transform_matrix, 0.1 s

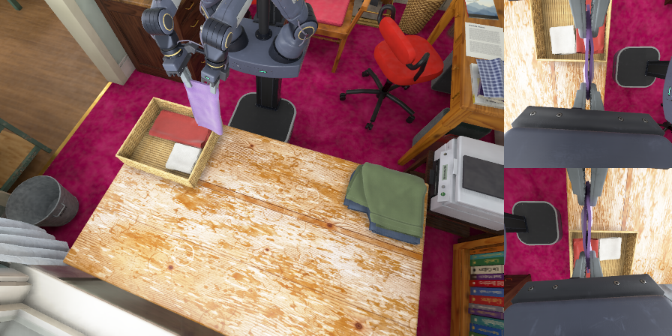R 530 -115 1144, 6 19 -98, 99 8 8, 7. L 531 -14 1144, 5 -20 -98, -99 9 -7, 7. Base. Camera 1079 341 1837, -38 -16 -91, -31 95 -4
right matrix: -0.090 0.994 0.062 0.530 0.978 0.077 0.192 -0.115 0.186 0.078 -0.979 1.144; gripper: 0.007
left matrix: -0.100 -0.994 0.053 0.531 -0.976 0.087 -0.200 -0.014 0.194 -0.072 -0.978 1.144; gripper: 0.007
base: 0.000 0.000 0.000

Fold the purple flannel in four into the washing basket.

right matrix: -0.090 0.994 0.062 0.530 0.979 0.077 0.191 -0.117 0.185 0.078 -0.980 1.144; gripper: 0.008
left matrix: -0.099 -0.994 0.054 0.530 -0.977 0.086 -0.196 -0.015 0.190 -0.072 -0.979 1.144; gripper: 0.008
base: 0.020 -0.058 0.000
